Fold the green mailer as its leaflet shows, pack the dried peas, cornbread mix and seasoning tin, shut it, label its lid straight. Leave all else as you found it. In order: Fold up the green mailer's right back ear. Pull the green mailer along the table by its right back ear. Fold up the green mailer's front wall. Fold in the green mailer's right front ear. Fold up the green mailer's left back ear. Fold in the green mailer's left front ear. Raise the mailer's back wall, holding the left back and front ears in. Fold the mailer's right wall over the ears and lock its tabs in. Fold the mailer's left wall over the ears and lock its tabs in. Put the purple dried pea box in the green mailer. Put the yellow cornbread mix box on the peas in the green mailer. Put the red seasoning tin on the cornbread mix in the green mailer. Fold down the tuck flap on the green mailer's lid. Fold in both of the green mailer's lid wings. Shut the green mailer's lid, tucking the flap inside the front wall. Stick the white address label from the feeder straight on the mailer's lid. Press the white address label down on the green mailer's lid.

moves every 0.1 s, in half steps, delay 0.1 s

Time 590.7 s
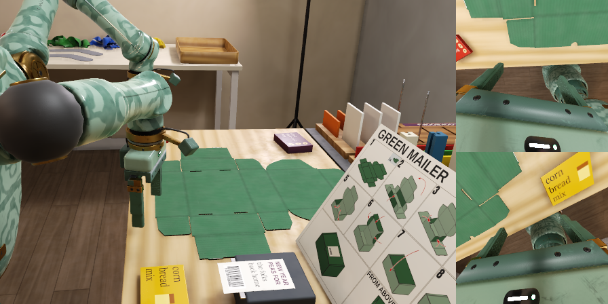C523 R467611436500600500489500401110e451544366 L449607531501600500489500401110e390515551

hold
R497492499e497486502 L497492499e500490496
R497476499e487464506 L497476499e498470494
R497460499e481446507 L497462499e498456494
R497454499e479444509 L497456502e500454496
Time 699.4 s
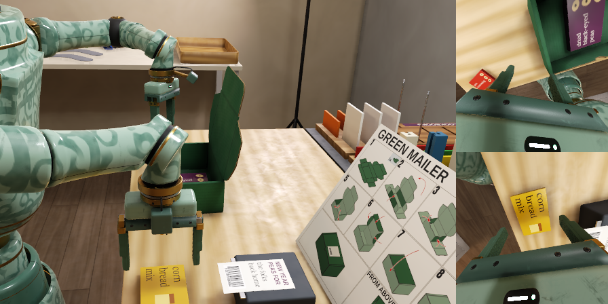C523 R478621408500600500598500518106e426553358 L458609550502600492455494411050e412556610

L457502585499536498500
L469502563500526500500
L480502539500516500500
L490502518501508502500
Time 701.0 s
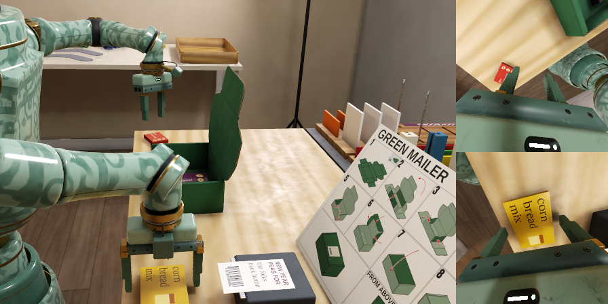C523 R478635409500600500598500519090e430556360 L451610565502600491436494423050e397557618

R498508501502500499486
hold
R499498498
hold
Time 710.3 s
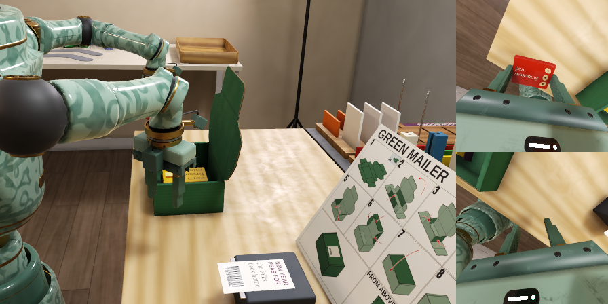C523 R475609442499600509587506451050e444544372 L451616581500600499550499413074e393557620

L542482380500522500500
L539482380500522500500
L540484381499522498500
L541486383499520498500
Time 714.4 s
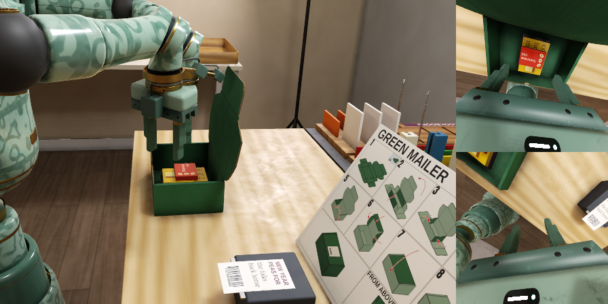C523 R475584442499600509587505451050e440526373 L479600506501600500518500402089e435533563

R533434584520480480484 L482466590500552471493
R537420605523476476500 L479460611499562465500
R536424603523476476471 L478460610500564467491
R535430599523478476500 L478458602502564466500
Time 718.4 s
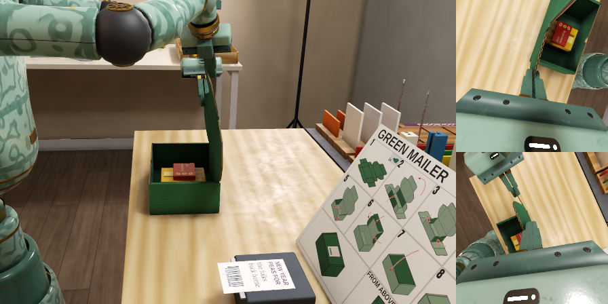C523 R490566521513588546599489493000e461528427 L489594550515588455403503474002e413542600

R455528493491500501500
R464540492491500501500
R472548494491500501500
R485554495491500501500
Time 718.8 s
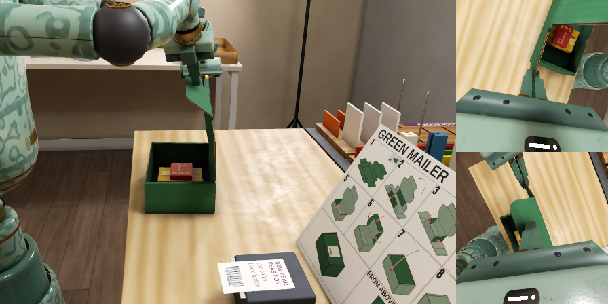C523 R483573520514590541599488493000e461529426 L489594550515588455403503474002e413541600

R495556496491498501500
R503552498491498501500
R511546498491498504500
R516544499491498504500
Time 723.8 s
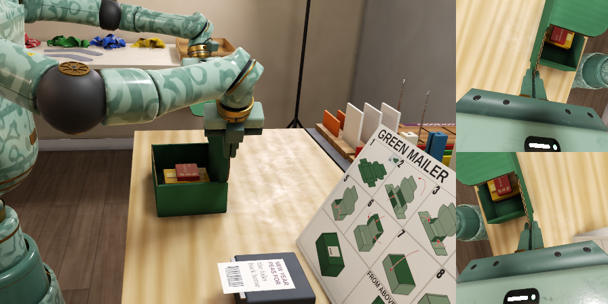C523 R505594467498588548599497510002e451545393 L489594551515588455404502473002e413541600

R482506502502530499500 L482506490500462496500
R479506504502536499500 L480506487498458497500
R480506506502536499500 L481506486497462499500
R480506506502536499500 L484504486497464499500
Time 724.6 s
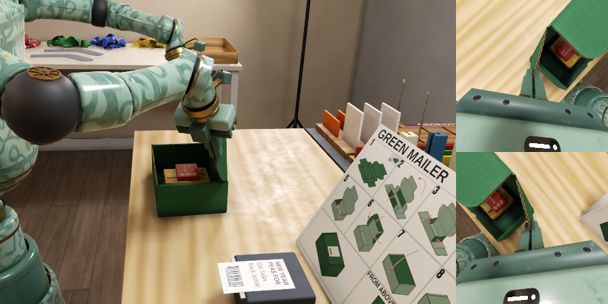C523 R497595468524586545592495460002e445545382 L482594547540586469432505427002e404540608

R483504511503538501500 L486504483496462498500
R483504511503540501500 L488504482496462498500
R484504513502540499500 L491502482496462498500
R484504513502540499500 L491502482496462498500
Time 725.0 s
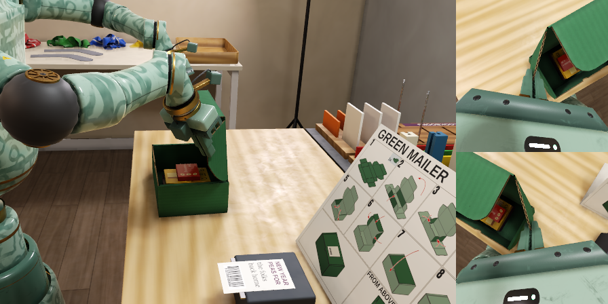C523 R493595471537585538576495435002e445546383 L480595543549585481456505410002e405541607

R487504513502538499500 L493502481496462498500e522500483
R487504513503538498500 L493502481498462497500
R490506514505540497500 L494502480497462495500
R490506514505540497500 L495502482497462495500
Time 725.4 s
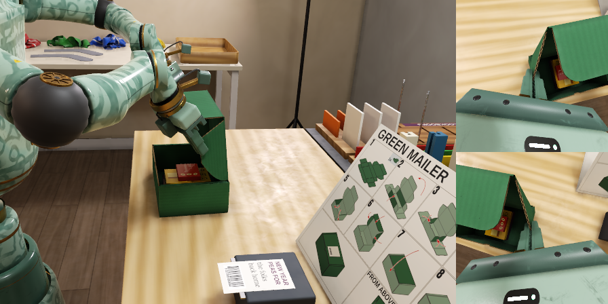C523 R490596474548583528554497416002e448548388 L478596539555583494485504401002e410542602

R488506515505542497500 L496502479497462495500
R488506518506548494500e520512554 L496504476495454492500
R487510520508552490500 L494508473494448487500
R484516513509540480500 L489514479496462476500
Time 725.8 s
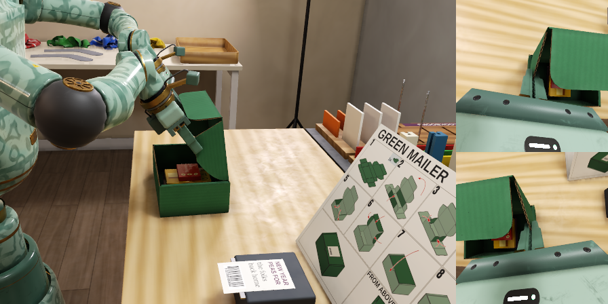C523 R487597478558580514524500403003e451552399 L477597534559580511518501402002e418545593

R481524503509524470500 L482520488501480468500
R478526495507512467500 L478522492503490465500
R480528494506504465500 L478524495505496463500e491544489
R483530492503502465500e480538499 L479526497505500463500
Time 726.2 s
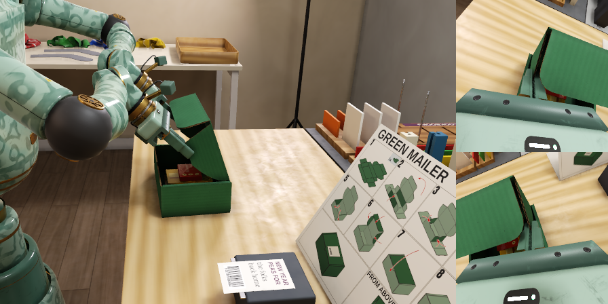C523 R483601479576564511510506401002e448562400 L473601531574564521531496405002e418555589

R485530491502500466500e482534502 L483528499506502465500
R486530493500498467500e482532502 L484526498509504466500e476554492
R488530493498496468500e483530504 L486526500511506469500e470556493
R490526492496492472500e489518502 L487524501511508474500e471544500
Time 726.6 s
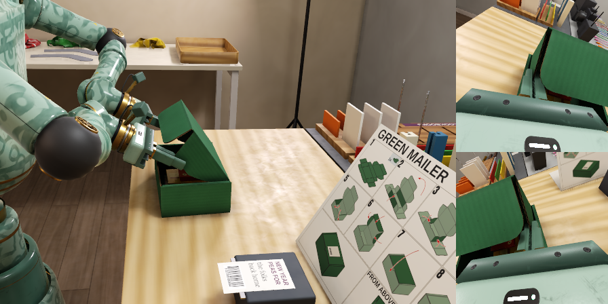C523 R480608478590541515514506401002e444568400 L470608531588541522527495404002e413565587

R493522490492490477500 L488520503513510480500e476528504
R496512493494494487500 L492512503510508489500e484514505
R499504498
hold
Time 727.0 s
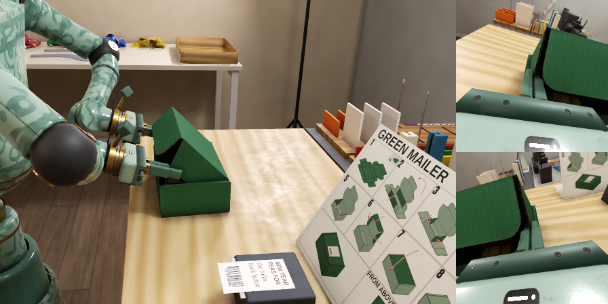C523 R479611477594528520521501402002e444569400 L469611531594528520521500402002e410569587

hold
hold
L498498501499500498514
hold
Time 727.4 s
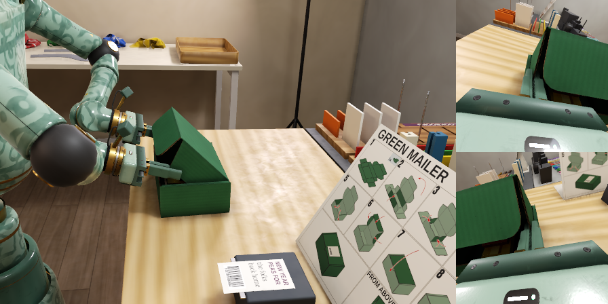C523 R479612477594529520520501402002e444569400 L469611532594529520521500402016e410569587

R500498500499500498500
hold
L494498499500500500516
L471490495
L443482489500504500500
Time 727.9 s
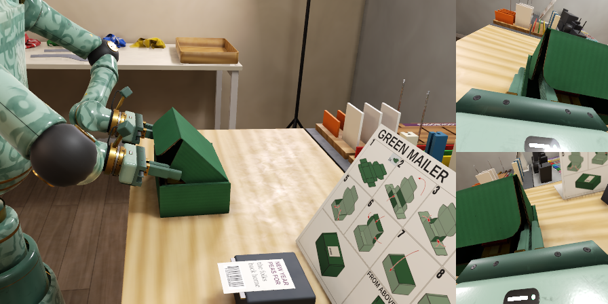C523 R479611477594529520521500402002e444569400 L467611531594528520521500402032e409570588

L423478488500526500500e479484537
L420476494499546498500e474450567
L442484528499542498500e451438586
L468494561500530500503e427436590
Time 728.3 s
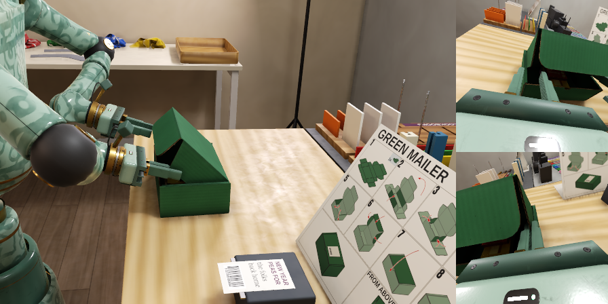C523 R479611477594529520521500402002e444569400 L452606530596528499499499400032e401563601

L487496575501524502500e417428585
L498494575503522505500e414426570
L520490568511518514500e425428553
L544484557518516524500e447432536
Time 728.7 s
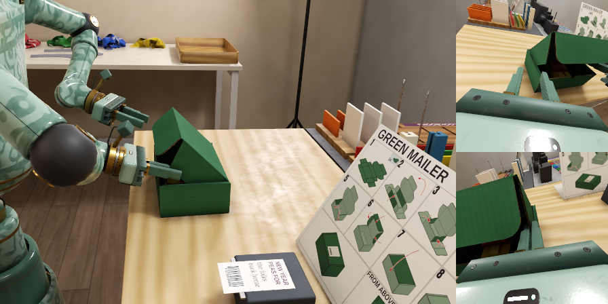C523 R479611477594529520521500402002e444569400 L450605546593532483482501402035e383548616

L557476544522516534500e478430521
L557470530526514540507e513426509
L544464510531516544500e545420492
L530464495532518546500e569402477
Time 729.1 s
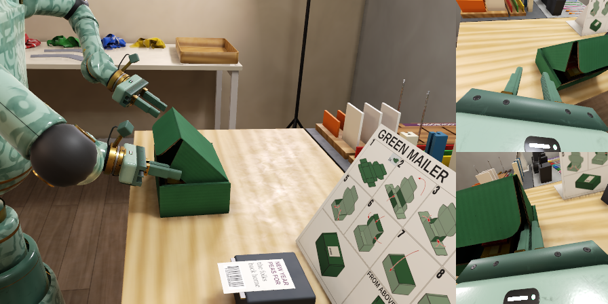C523 R479611477594529520521500402002e444569400 L462599555580557481469511406042e385531619

L522464490533518548514e583382459
Re499496503 L517462482533522548500e588366434
L513460472536526548514e587368413
L506462453535536547500e574412416
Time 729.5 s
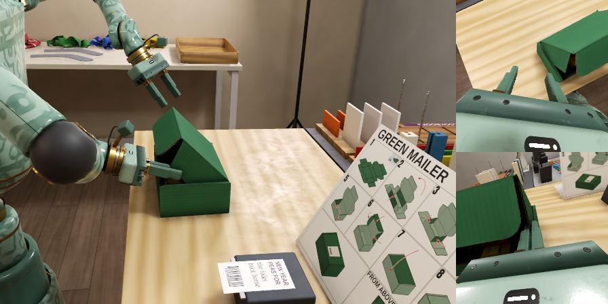C523 R479611477594529520521500402002e444568400 L467590551552584486449518416069e402505606

L498464427530548543509e569466427
L490470404523558535500e570494428
L487478392515560531509
L492488391509552525500
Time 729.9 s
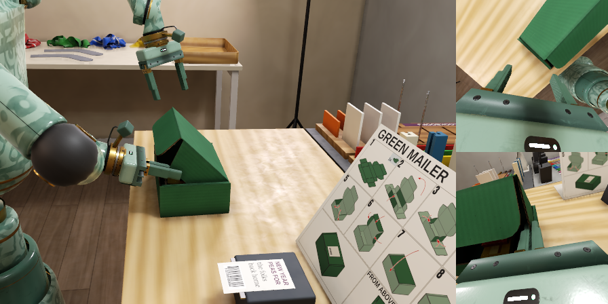C523 R479611477594529520521500402002e444569400 L467582534522597491417514445088e417500590

L500498393506544520504
L508506405503532515500
L511510417499522510500
L509508437497516507500
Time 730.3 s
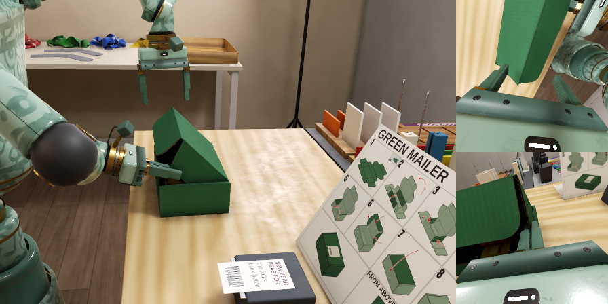C523 R479611477594529520521500402002e444569400 L468582511505599491404502473092e429504572

L508506457498510504500
L505504478
L500500493500502500500
hold
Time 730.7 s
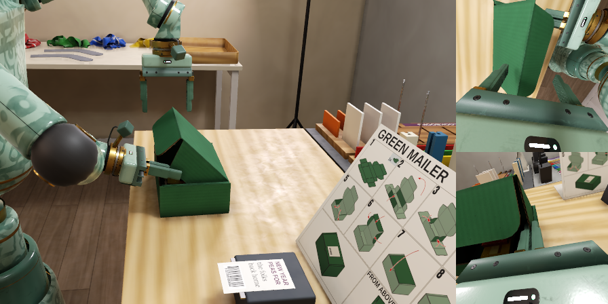C523 R479611477594529520521500402002e444569400 L469584503501599490402499479092e431506567

hold
L500518500
L501536497
L501542497
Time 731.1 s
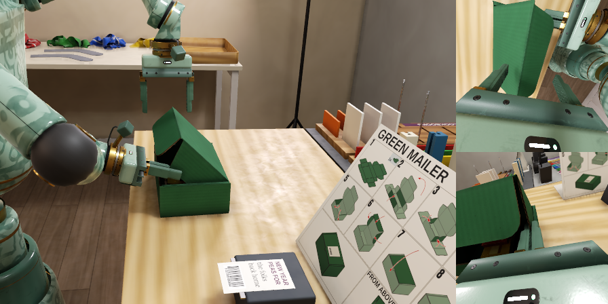C523 R479611477594529520521500402002e444569400 L469586503501599490402499480092e432509566

L502542499e507522493
L500544500e506520494
R500498500499502498514 L502540499
L507526500
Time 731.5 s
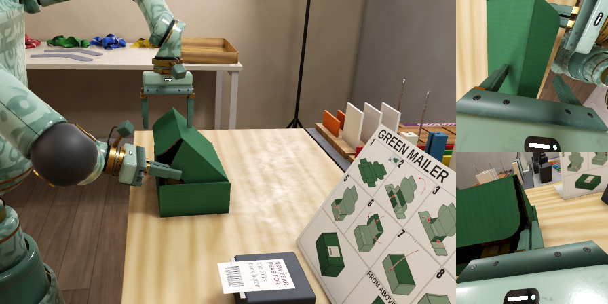C523 R479612477594529520521500402002e444568400 L470595503502599490402500480092e434513565

R496498498500502500525 L514518503498500501486
R471492492500500500500 L519508504499500498500
R442482487500496500500 L517506504501500497477
R423476483502476499500 L508508502501500497500
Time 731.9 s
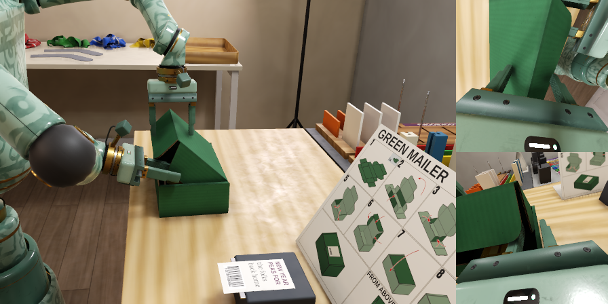C523 R474610476594528520521500402032e441571398 L473599503503599490402501480069e434516564

R423474476502456499500 L507512503501498494497
R460478452500458500500e488428403 L507514503
R496482431499470498503e462426386 L506516501502500496500
R514480422495476496500e437428388 L504520500501500494500
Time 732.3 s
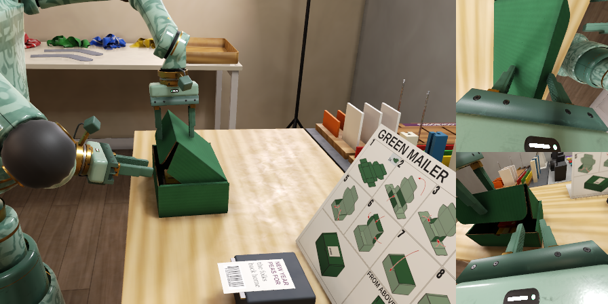C523 R463605467586528543545500411034e437558378 L475601504506599491402504479065e435517564

R519478423489480490500e425434398 L500522500500500493500
R529476427474484474500e427452423 L498524501501498490500
R540472429458486458500e442460447 L498526501502498492503
R545472430450488449500e452468462 L498526501502500492500
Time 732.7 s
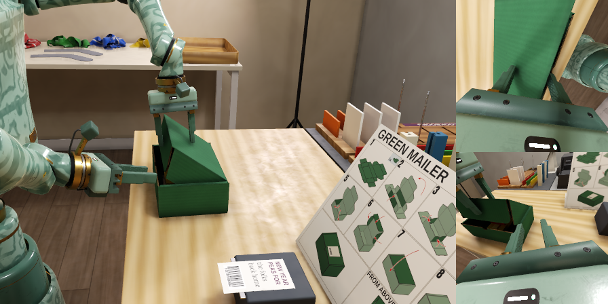C523 R468600451583523551556480419035e422546361 L475605503513599492403511478066e435518563

R545476430446490447496 L496526500502500492506
R543484422446490456500 L493522500501498494500
R541492412446490468500 L493520500501498497504
R538502400446490480500 L494518502
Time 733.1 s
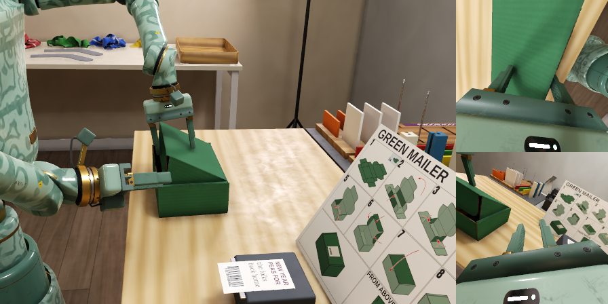C523 R478596434584514552546433442031e412538354 L474610503519598493404517478078e435519562

R535512392446490487500 L496514500
R533516388447490491500 L494510499498500508500
R532516391449490495500 L492508498496502517518
R533516388449490495500 L485506495496502519500e502510499
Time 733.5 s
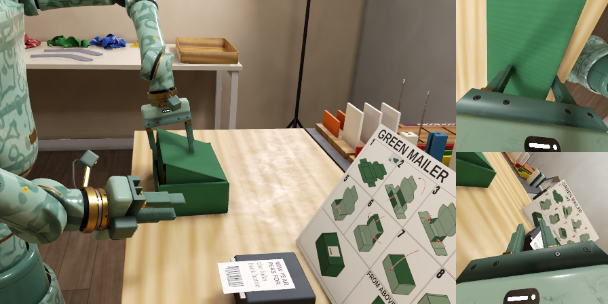C523 R486599411582526551541412478031e400532350 L473612503516598493403514478092e435522562

R530514395452492495500 L481504496496502517514
R517508434470496498500 L481508496495502515500
R505502478490498499500 L487510499497502514500
L493516500498500511500
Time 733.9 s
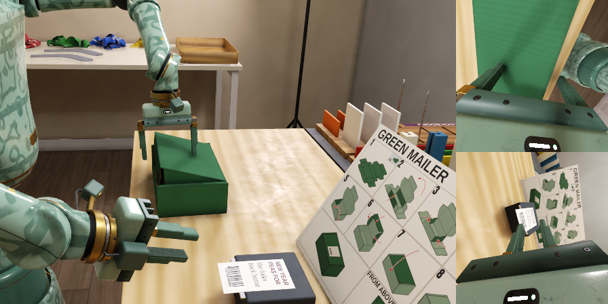C523 R491601393581537546539408506031e397531349 L470613502505599490402503479110e436523562

L496518500499500506500
L497518499
L498516501
L498510501
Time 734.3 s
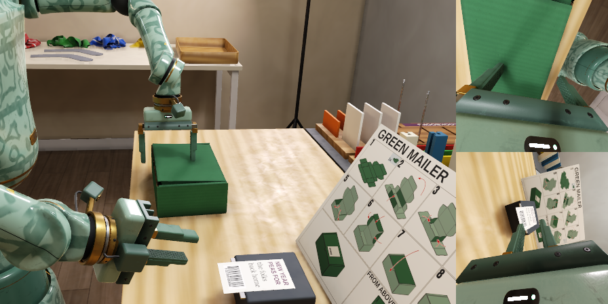C523 R491601393581537546539408506031e397531349 L470616502502599490402500480110e436526562

L498506501
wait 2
L498504501
L498506501
L498508501
hold
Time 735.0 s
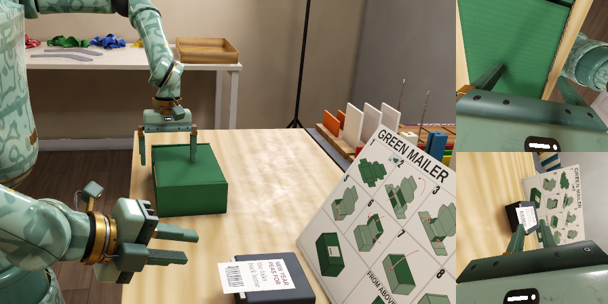C523 R491601393581537546539408505031e397531349 L470617502503599490402501480109e436526562

L498508501
L498510501
hold
hold
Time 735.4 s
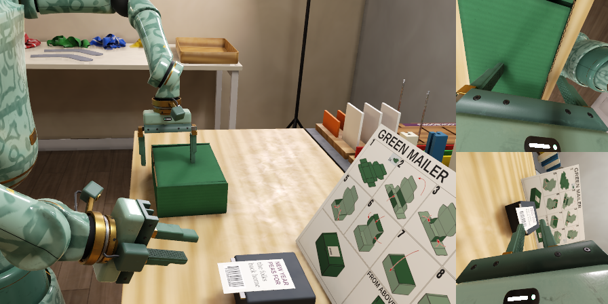C523 R491601393581537546539408505031e397531349 L470617502504599490402501480109e436526562

R500500504 L498484501
R497498507 L499460503
L505444511499500503500
R497498502 L508444523503500501488
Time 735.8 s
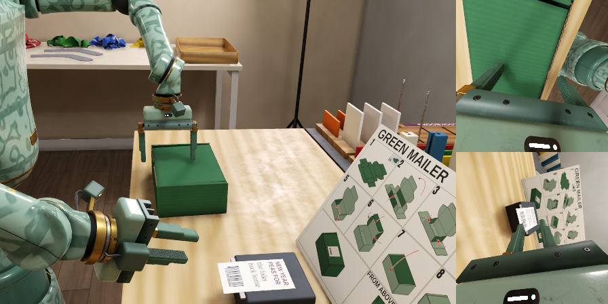C523 R491601394580537546539408505031e396531349 L470612503502599490402500480110e435522564

R498500501 L517446537504500500500
L524446551504500500468
L527448561504500500500
L527450561506500498460
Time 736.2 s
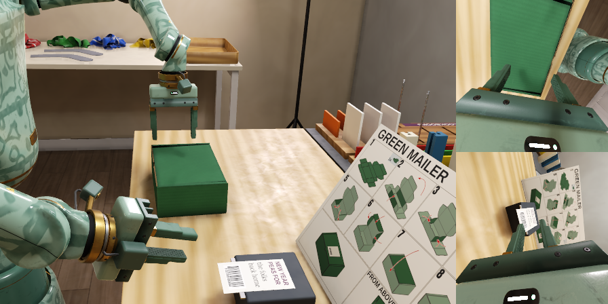C523 R491601394581537546539408505031e396531349 L474600512503600492402501480065e432515571

L525456553506502498460
L521464544504502500464e488474515
L516472532504500500500e493482507
L509482521e498494504
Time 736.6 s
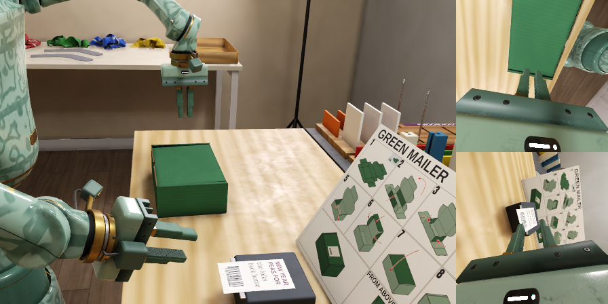C523 R491601394581537546539408505031e397531349 L479591523504600496402503481000e430511574

L504492509e498494501
Le500500500
hold
L498500501
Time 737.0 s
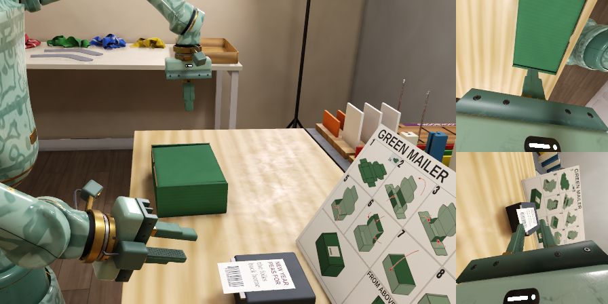C523 R491601394581537546539408505031e397531349 L480589525504600497402503481000e430510575

hold
B504497502
B509492504
B512489506
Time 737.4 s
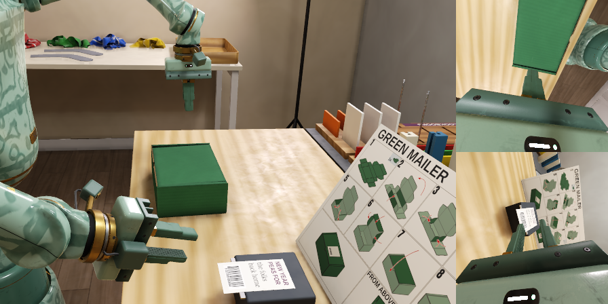C523 R492601394580537546539408506031e400531348 L481589525504600497402503480000e431510574

B511491505
hold
hold
hold
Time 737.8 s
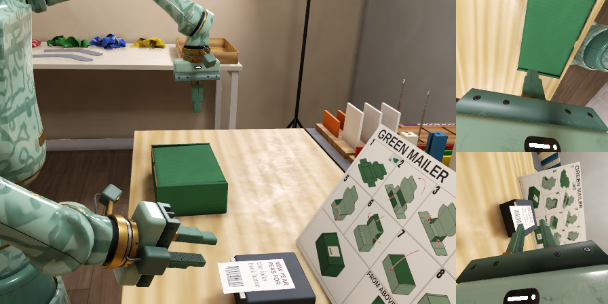C523 R498602393580537547539408506031e404531347 L485590524503600497402503479000e433510573

hold
hold
hold
hold
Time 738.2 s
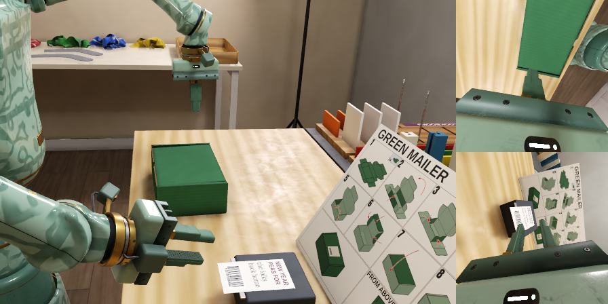C523 R497601393580537547539408506031e404531347 L485589524504600497402503479000e433510573

hold
hold
hold
R503524498505486490500
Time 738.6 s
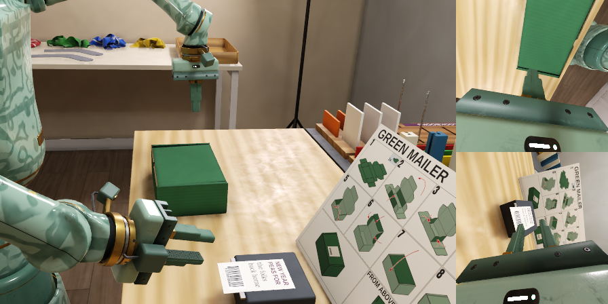C523 R497601393580537547539408506031e404531347 L485589524504600497402503479000e433510573

R503550498513470480500
R500562500515462479500
R501558502513464480500
R508544505511472484500
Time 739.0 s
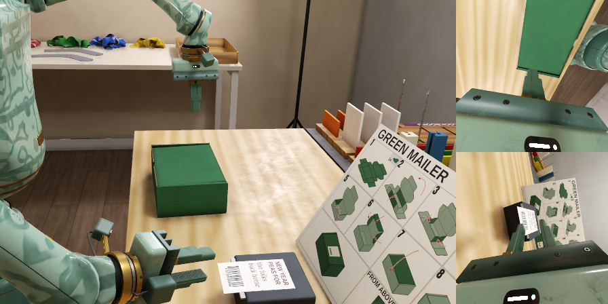C523 R498612393572522566525403505031e420541353 L485589524504600497402503479000e433510573

R518528505507482488497
R531514504503492493500
R535506503501498497500
R524498504
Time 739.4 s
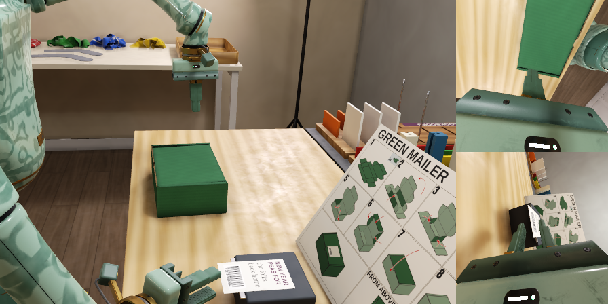C523 R503618394564513576518402502028e429550360 L485589524504600497402503479000e433510573

R508494502499500498472
hold
R499494498500502500500
R499494498
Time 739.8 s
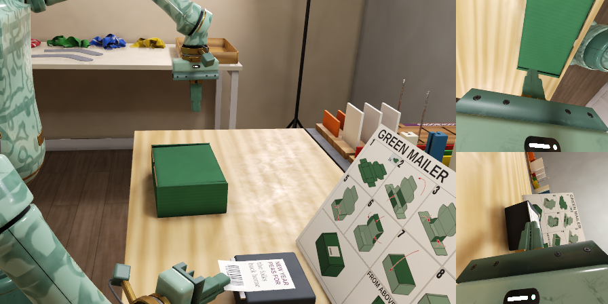C523 R505617394564513576517401503000e429550360 L485589524504600497402503479000e433510573

R499490498
R499476498
R499460498
R497456499
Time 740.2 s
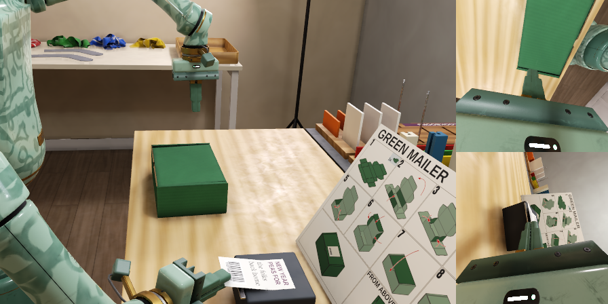C523 R505613394565513575517402503000e427546358 L485589524504600497402503479000e433510573

R497460499
R498472501
R500482500
R500490500
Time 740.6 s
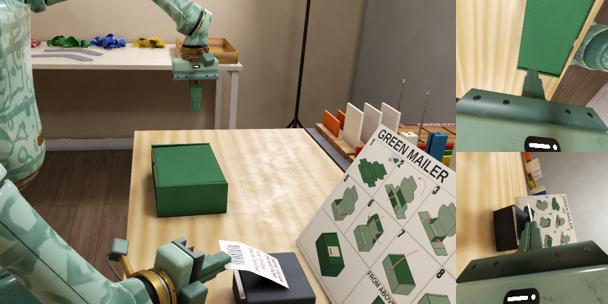C523 R505606394565513575517402503000e424541355 L485589524504600497402503479000e433510573

hold
hold
R483496544500498500500
R468492587
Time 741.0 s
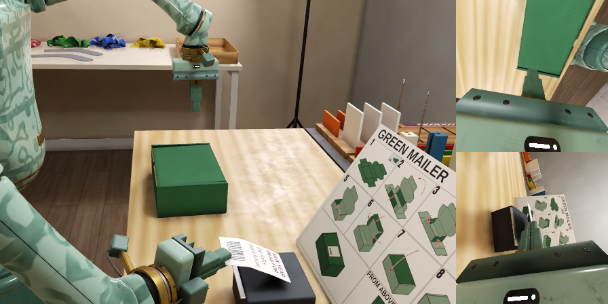C523 R505605395565513575517402503000e423541354 L485589524504600497402503479000e433510573

R463488605
R463488605500498500500
R464490602e507498503
R464490602502496499500
